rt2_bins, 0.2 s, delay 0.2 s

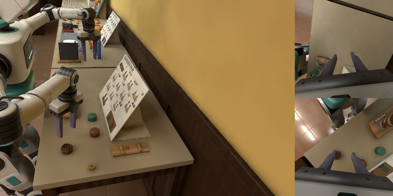R 276 -246 82, -9 10 -99, 70 71 1, 63. L 420 300 183, 0 0 -100, 92 38 0, 58. Base. Camera 320 -1003 693, 31 80 -51, 95 -30 11

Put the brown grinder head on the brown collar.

0 128 122 122 128 128 131 129 128 128 128 128 128 128 139 128 128 128
